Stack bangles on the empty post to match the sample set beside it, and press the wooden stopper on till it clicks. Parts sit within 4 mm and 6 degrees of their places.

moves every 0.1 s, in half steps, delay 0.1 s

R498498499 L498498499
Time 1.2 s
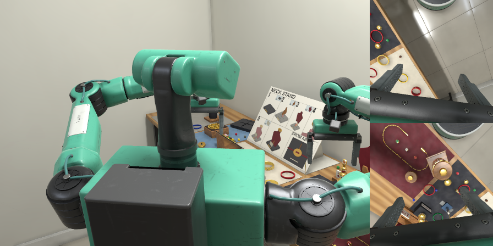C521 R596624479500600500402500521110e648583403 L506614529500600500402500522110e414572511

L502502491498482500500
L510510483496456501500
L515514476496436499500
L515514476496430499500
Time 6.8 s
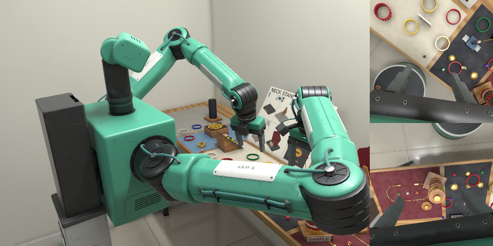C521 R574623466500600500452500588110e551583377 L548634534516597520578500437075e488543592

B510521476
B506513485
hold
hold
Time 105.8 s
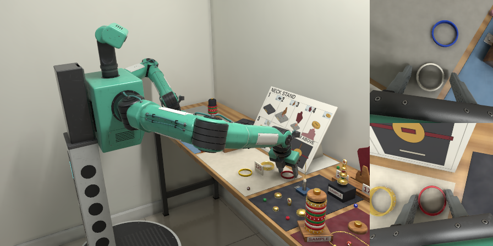C521 R590680565528591532574500433055e507599490 L481678700528591531574500433075e431601765

L498510500
hold
L498500500
L498498500500500500480e503496497
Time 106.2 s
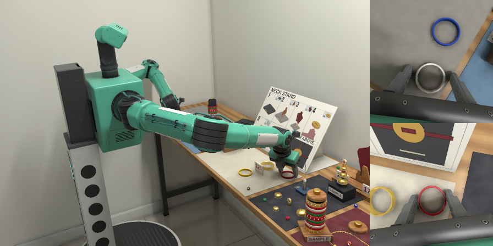C521 R590680565528591532574500433055e507599490 L481680700528591531574500433075e431602765

Le502496500
L498498500
hold
hold
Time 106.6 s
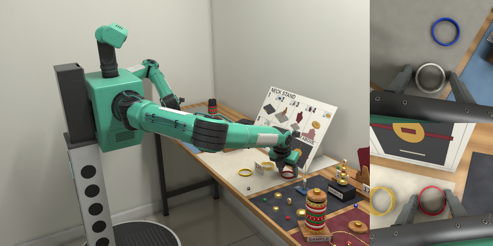C521 R590680565528591532574500433055e507599490 L481680700528591531574500433057e431601765

hold
L498496500
L499474502
L504450507e489468505
L520430522e478452510
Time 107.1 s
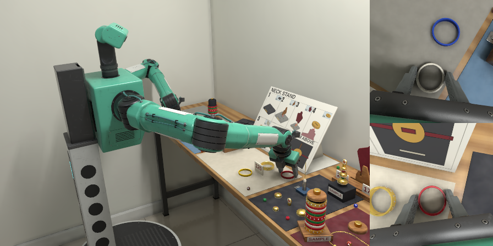C521 R590680565528591532574500433055e507599490 L481677700528591531574500433055e430598765

L538424538e470448511
L552424551e467452510
L557432558
L561438563
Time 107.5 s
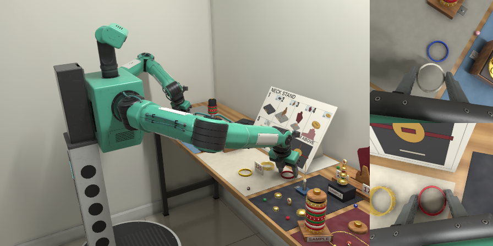C521 R590680565528591532574500433055e507599490 L489661708528591531574500433055e423588767

R498498500 L563442565
L566446566
L568450566e499478496
L568454568
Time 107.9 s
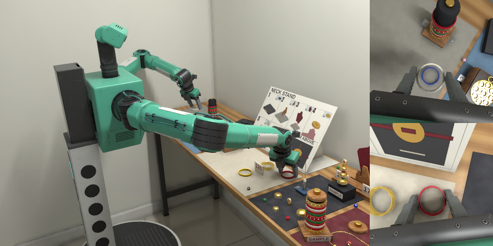C521 R590680565528591532574500433055e507599490 L503650721528591531574500433055e421584768

L568456568
L568464568
L568470566
L555482557501500498500
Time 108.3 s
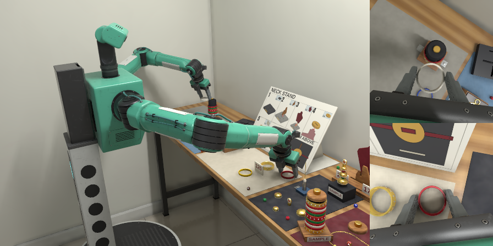C521 R590680565528591531574500433055e507599490 L518642735528591531574500433055e423583766

L539494542
L518500522e509498496
L504500507
hold
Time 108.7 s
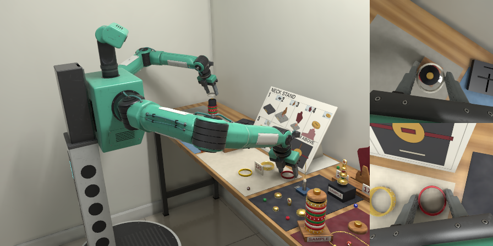C521 R590680565528591532574500433055e507599490 L526640743528591531574500433055e425582765

hold
hold
L498506500
L498514500
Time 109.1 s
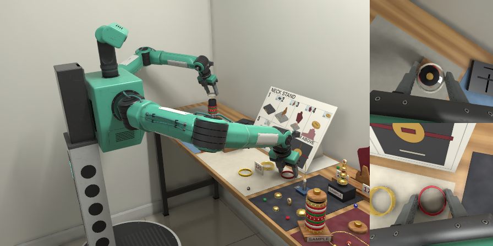C521 R590680565528591532574500433055e507599490 L526641742528591531574500433055e425583765

L496522499
L496528499
L498532500
L499536502
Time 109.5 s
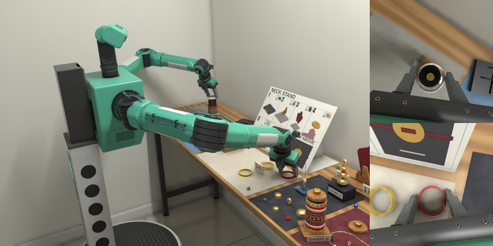C521 R590680565528591532574500433055e507599490 L526647742528591531574500433055e426585766

L496538501
L496538501
L498530500
L498522500500500500520
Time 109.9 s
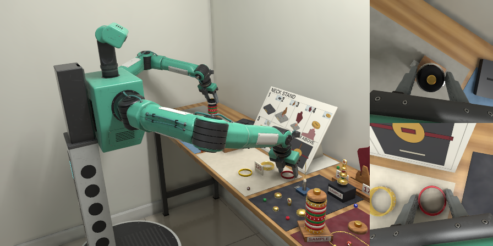C521 R590680565528591532574500433055e507599490 L526655742528591531574500433055e427589766

hold
hold
hold
hold
hold
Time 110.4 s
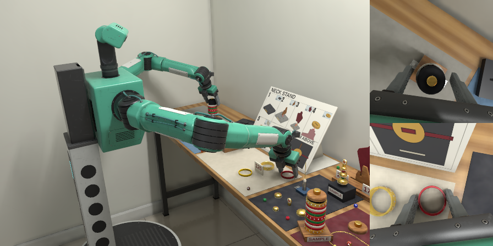C521 R590680565528591532574500433055e507599490 L526656742528591531574500433075e427590766

R496472509 L497472503
R491448523 L496444507e492474500
R478438555500498498500 L492414518500500498500e480464503
R465448583 L489402530e474464504
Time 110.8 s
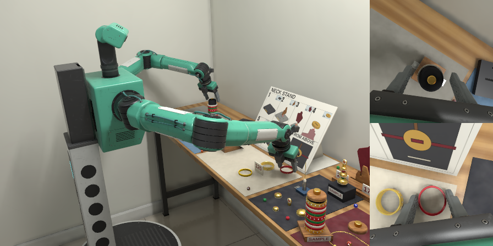C521 R588672570529590532574500433055e507597490 L525646744529590531574500433075e425585766

R460458605500496500500 L488396542e476462502
R461464608500494500500 L487398548
R459468609500494500500 L485402555
R457468609500494500500e545474559 L483404558
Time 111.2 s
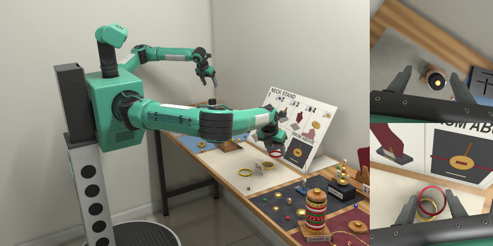C521 R580664592528590532577499436055e514593498 L523625754529591531574500433075e418578767

R457470609500494500500e547472567 L481408564
R457472609500494500500e546476571 L480414571
R458476607500494500500e542476572 L478420577
R459476609500492500500e542476580 L477426582
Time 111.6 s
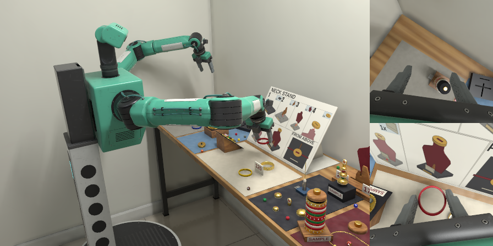C521 R572659615526591533579499439055e524587512 L519607768529591531574500432075e412573768

R459476609500492500500e539476583 L474438587
R457476609500492500500e538482588 L474450589
R458478607500494500500e533480593 L478468577
R458478607502494501500e529484592 L483484558
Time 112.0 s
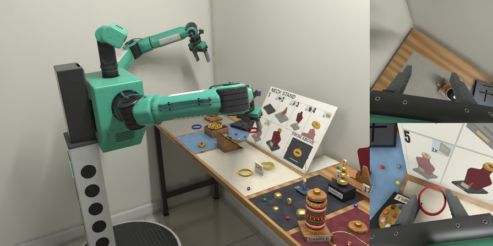C521 R563654637525591534582499443055e531583530 L515596786529591531574499433075e408571768

R457478609502492501500e524484599 L489494531
R458478607500492500500
R458478607500492498500
R458480607502494500500
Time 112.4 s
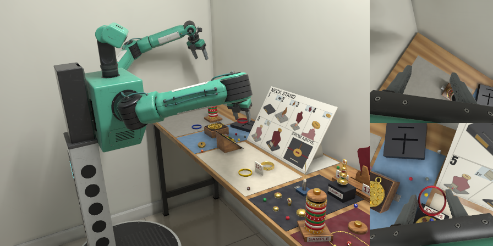C521 R555650660522591535585499448055e535579550 L513596790529591531574500433075e407572769

R457480609502494500500e504492608 L499498496
R457482609500492500500e497490608
R459480609500492500500e493494607
R458480607502494500500e489500606
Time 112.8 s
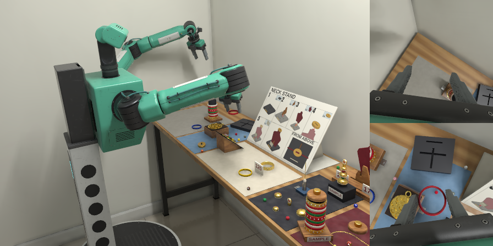C521 R546647684520591536588500452055e535577573 L513596790529591531574500433075e407572769

R458482607502494500500e483504607
R458484607502492500500
R458482607502492500500
R458484607502494500500
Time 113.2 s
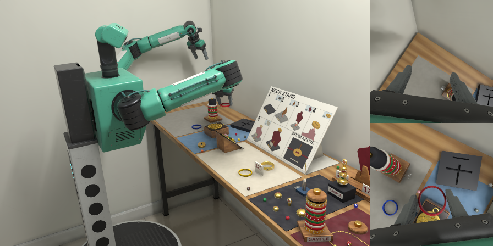C521 R538644707518591538590500457055e530578594 L513596790529591531574500433075e407572769

R458484605500494500500
R458486605500494498500
R458486607501494498500
R459490603502496500500
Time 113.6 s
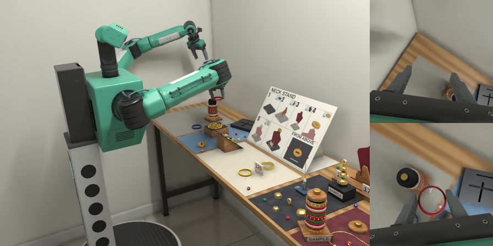C521 R529641730517591538592499461055e520581616 L513596790529591531574500433075e407572769

R467496582502496500500
R475498560
R489498530
hold
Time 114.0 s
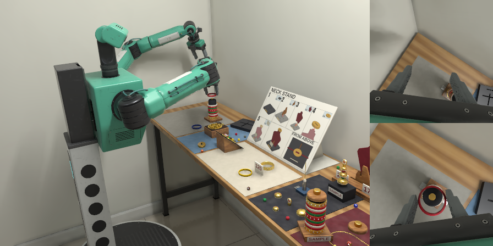C521 R524641744516591538593500462055e511585629 L513596790529591531574500433075e407572769

hold
hold
hold
hold
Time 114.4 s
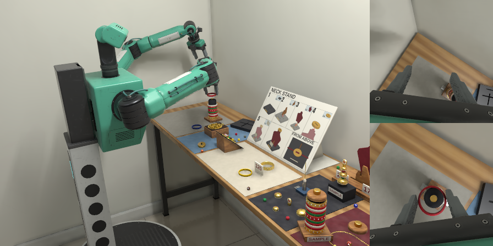C521 R524641744516591539593500462055e511585629 L513596790529591531574500433075e407572769

R499498496
R501498494 L499496494
hold
hold
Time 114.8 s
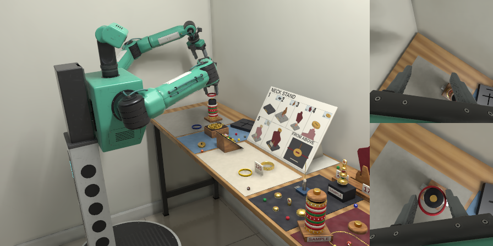C521 R524641743516591539593500462055e512585629 L513596790529591531574500433075e407572769

hold
hold
R500506498
R501516498
R501526498
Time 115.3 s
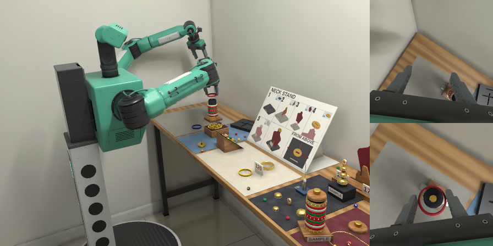C521 R524643743516591539593500462055e512586629 L513596790529591531574500433075e407572769

R500532498
R498536499
R497538497 L499498496
R499532496
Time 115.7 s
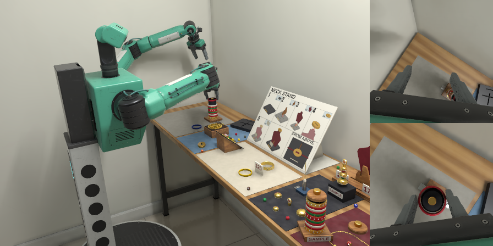C521 R524651744516591539593500462056e512590629 L513596790529591531574500433075e407572769

R499524496500500500520
R497512497
hold
hold
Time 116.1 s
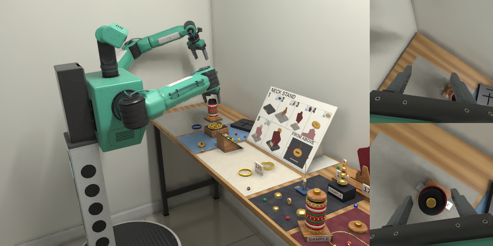C521 R524654744516591539593500462076e512592630 L513596790529591531574500433075e407572769

R500496498
hold
hold
R499498496
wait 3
R497490470
R497484439502500501500e539470449
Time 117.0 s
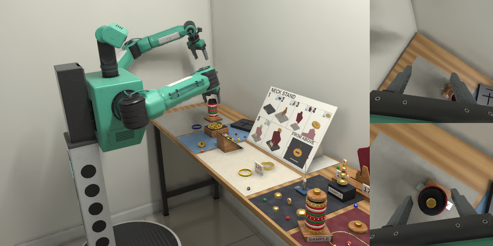C521 R524654743516591539593500462076e513591628 L513596790529591531574500433075e407572769

R506480408
R513484392
R521486384
R525490383
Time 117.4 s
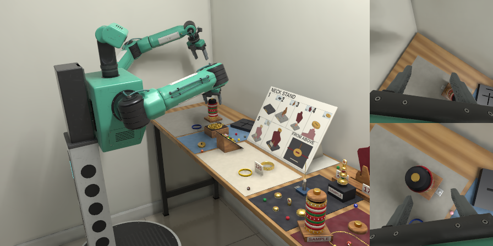C521 R526651725516590540593500462076e525582609 L514596790529591531574500433075e407572769

R529492384
R529496384
R531498383
R533498383e522492398
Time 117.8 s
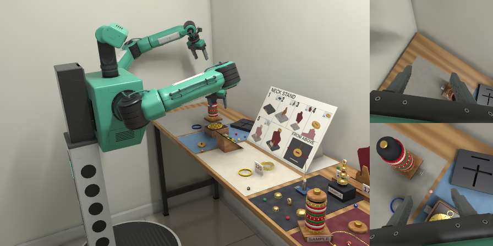C521 R532650701516590540593500462076e533579586 L513596790529591531574500433075e407572769

R534500385
R534500387
R536502386
R537502388e501508393
